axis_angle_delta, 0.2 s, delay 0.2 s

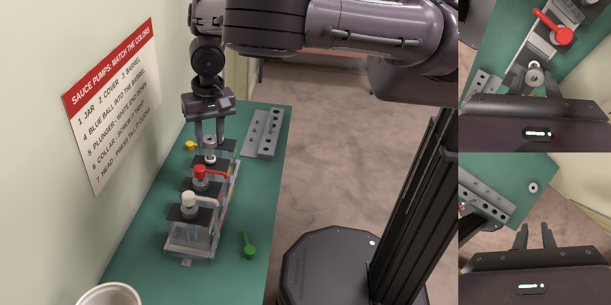R 485 -343 991, 0 1 -100, 65 -76 0, 25. L 470 140 919, 1 0 -100, 86 51 1, 36. Base. Camera 277 792 1434, 17 -76 -63, -98 -22 0

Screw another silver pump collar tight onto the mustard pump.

right position: 0.0 0.0 0.0
left position: 0.0 -0.1 -0.6; gripper: 3.0
base: 0.0 0.0 0.0
